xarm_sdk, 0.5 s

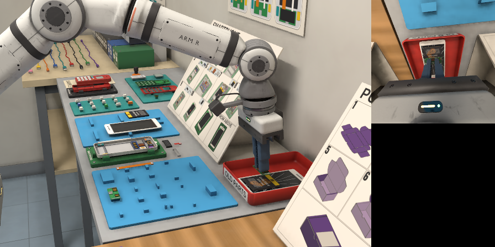R 720 -216 54, 11 0 -99, -2 100 0, 8. Base. Camera 309 -1012 492, 27 89 -37, 96 -30 0
arm.set_servo_cartesian([719.5, -216.3, 54.2, -179.8, 6.3, -179.0])
arm.set_gripper_position(62)
base.move(0.0, 0.0, 0.0)

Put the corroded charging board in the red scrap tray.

arm.set_servo_cartesian([721.2, -217.0, 36.4, -179.8, 6.3, -179.0])
arm.set_gripper_position(42)
base.move(0.1, 0.0, 0.0)
